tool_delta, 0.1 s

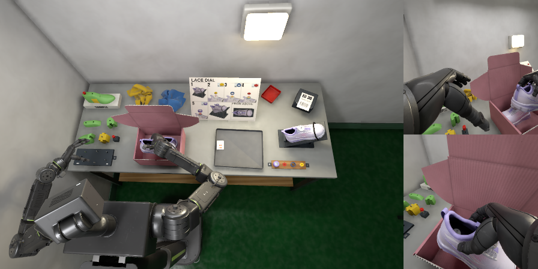R -355 1164 423, -56 83 -6, 6 11 99, 47, tips 13 8 104, 17 67 105, 3 69 106, -10 68 102, -23 64 91. L -643 1047 350, 65 70 30, -4 42 -91, 81, tips 13 10 103, 18 -89 104, 3 -90 105, -10 -90 102, -24 -88 86. Base. Camera 1389, -6 93 37, 100 7 0

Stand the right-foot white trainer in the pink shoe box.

R512496507502499497485t500531493i500485497m501489498r500496500l500500500 L500500500t500500500i500500500m500500500r500500500l500500500 B500500500
